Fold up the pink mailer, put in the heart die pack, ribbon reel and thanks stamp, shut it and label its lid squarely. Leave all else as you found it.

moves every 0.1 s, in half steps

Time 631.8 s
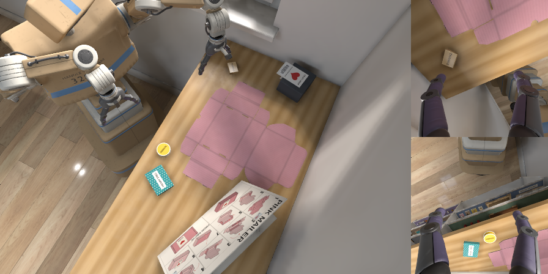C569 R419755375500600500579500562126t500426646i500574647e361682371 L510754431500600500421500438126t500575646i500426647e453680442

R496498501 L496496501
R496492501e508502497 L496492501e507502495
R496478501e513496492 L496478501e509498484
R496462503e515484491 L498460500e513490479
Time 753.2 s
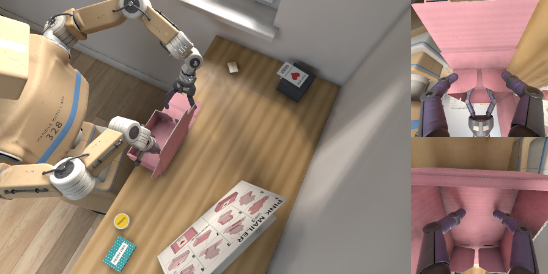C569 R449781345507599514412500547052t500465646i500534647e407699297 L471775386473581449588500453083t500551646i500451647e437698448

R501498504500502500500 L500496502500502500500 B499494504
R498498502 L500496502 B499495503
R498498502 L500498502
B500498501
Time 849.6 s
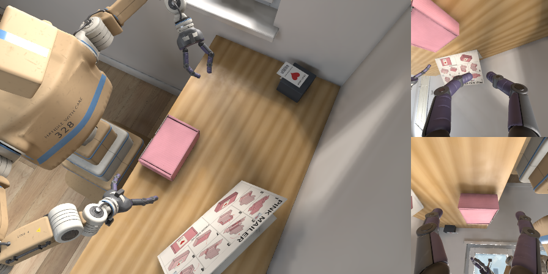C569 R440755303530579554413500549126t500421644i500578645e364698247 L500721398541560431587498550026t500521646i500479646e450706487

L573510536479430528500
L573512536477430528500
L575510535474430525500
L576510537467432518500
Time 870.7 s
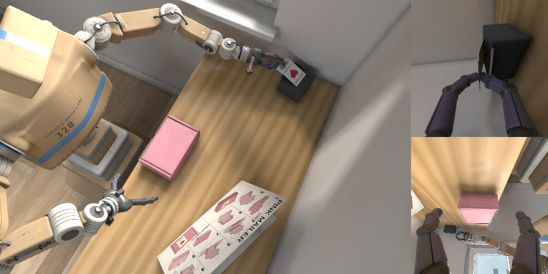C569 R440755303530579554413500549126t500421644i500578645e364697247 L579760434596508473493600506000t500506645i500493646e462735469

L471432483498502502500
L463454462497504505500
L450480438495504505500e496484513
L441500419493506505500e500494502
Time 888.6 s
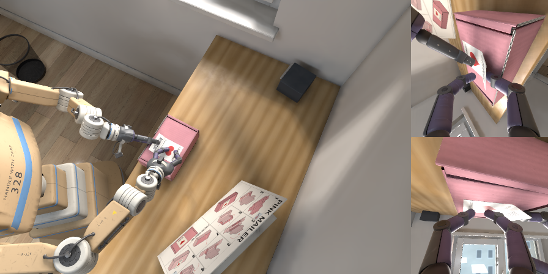C569 R467767339524565572405502530016t500484645i500517646e412714248 L452764347584554496449581529016t500518646i500485646e362765392

R498498502t500492503i500505501
Rt500492503
Ri500499500 Lt500501500
Rt500496501
hold
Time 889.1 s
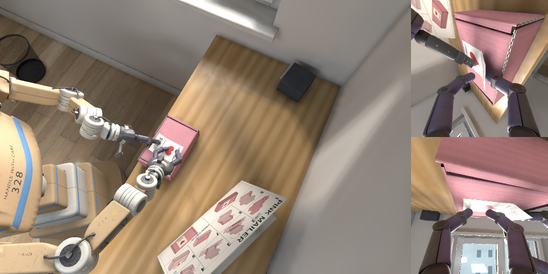C569 R467766339524565572405503530024t500479647i500519647e412714247 L452764347584555496448581529016t500517645i500484647e363765392

R494512499497500505500t500498500 L491498506497500494500
R492526499495498507500 L486496511494500491500
R491530497495498507500t500498500 L480494516494500487500t500500501
R491530497495500507500 L476492516491500485500
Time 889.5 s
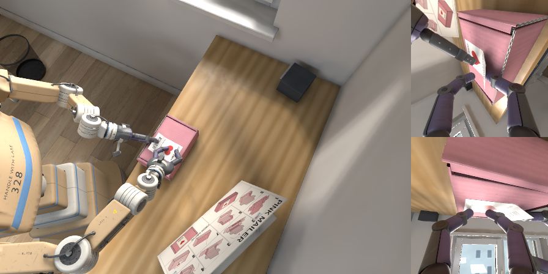C569 R467767340523565573404502529022t500481646i500519647e412714249 L450764349587549494454585526018t500518647i500484647e361765397

Rt500497501 L471488519491500483500
L467484520491500485500t500498499
Ri500497499 L473486517494500489500t500496498
Rt500492503i500494499 Lt500493497
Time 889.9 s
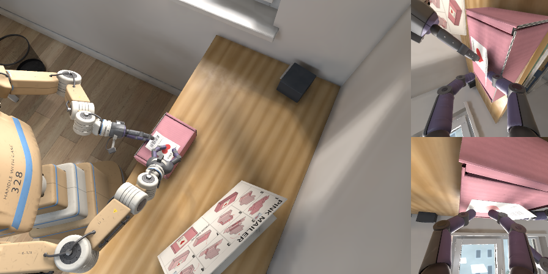C569 R466767341521565573404500528022t500486644i500525647e412714249 L446762351591540491463590521021t500522649i500484647e359762409

Rt500491504i500492499 Lt500491496
Rt500489504i500490499 L490492504t500491495
R500528490i500489498 Lt500490495
R499516494t500488504i500488498 L494494501t500494497
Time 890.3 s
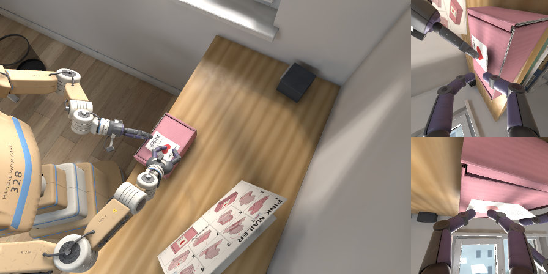C569 R466767341522565573404500529018t500485645i500519647e412714249 L445761352591540492463590521012t500513644i500484647e359762411

R498502498t500488504i500490498 L506500497t500501501
R489492504496504503500t500487505i500498500 L507500495t500503502
R477484510498506502500t500487504i500503501
R462488515498506500500i500505501
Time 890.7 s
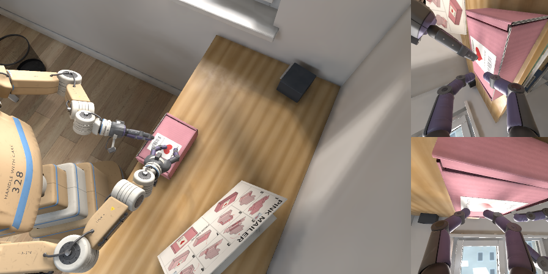C569 R464765342523567570405500531026t500473649i500515646e412712249 L447762351591540492462590521015t500515646i500484647e359762410

R456492516500506500500t500501499
R465508510t500507497
R481520505t500508497
R490528502
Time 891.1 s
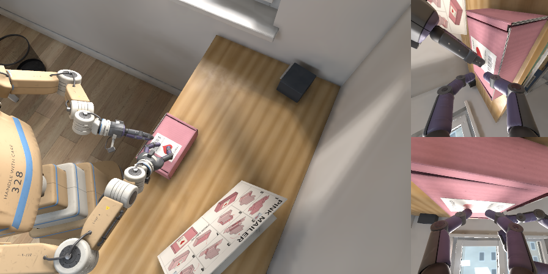C569 R459767344526566570406500534023t500478646i500518647e412713247 L446762351591540492462590521015t500516646i500484647e359762410

R492534499t500504500
R492536499t500504500
R492536499
Rt500504500
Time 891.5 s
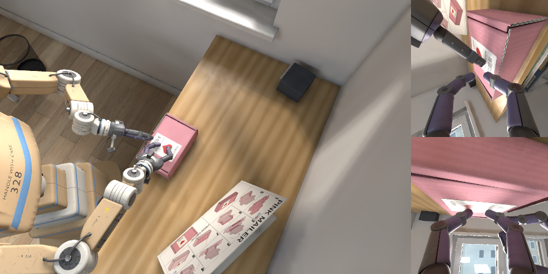C569 R459767344528565571406502534023t500479646i500518647e412715246 L446762351591540492462590521015t500516646i500484647e359762410

Rt500504500
Rt500505501
hold
L500498502
Rt500504500 L500500502
hold
Rt500504500
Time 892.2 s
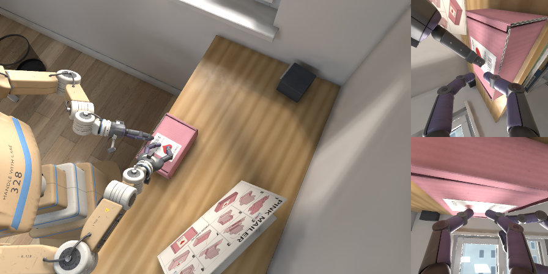C569 R459767343528565571406503535021t500481646i500519647e412715246 L446762351591540492462590521015t500516646i500484647e359762410

hold
hold
R490522502 L489484541498502500500t500503500i500498500
R492508501 L481470578498504498500t500506500i500494500
R494496503 L495462598t500507500i500494500
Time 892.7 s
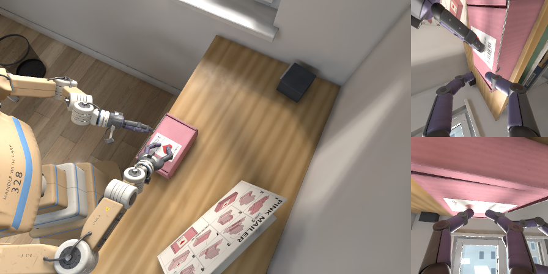C569 R459767343527566570406502534021t500481646i500519647e412714247 L445759358591540490463590521020t500519646i500482647e353770407

R492484503 L517456597502500500500t500504500e487540405
R487480508499496504500 L536456591t500507500i500492500
R480482514500496502500t500499500 L546454587505498503500t500504500i500495500
R480502514500496500500t500497500 L549452585503500506500t500510500i500490500
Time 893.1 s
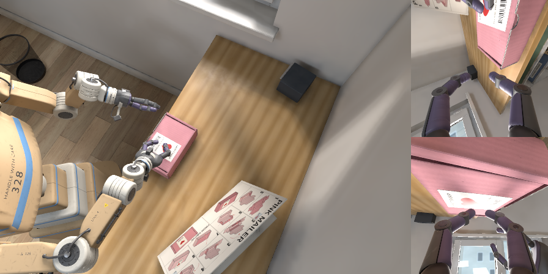C569 R457764346523567570405500532018t500484646i500519647e412712248 L453751380591541490462590523036t500527646i500474647e355772390

R485516507 L549450581503500506500
R490522502t500498500 L531464551
R494522499 L508482523
R496518499 L497494505
